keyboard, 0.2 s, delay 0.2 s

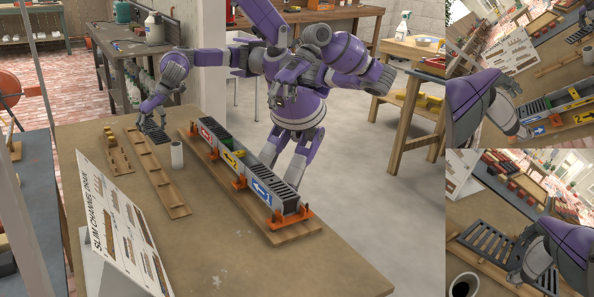R -262 573 1226, 1 100 1, -88 1 -47, 54, tips 15 11 124, 24 80 126, 6 80 125, -10 41 57. L 189 410 1068, 0 100 -1, 81 0 59, 71, tips 15 -4 125, 24 -90 125, 6 -90 126, -10 -40 66. Base. Camera 728, 0 47 88, 100 0 0

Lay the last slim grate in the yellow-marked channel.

R> d43 r29 s13 x15 ring 0 2 -1
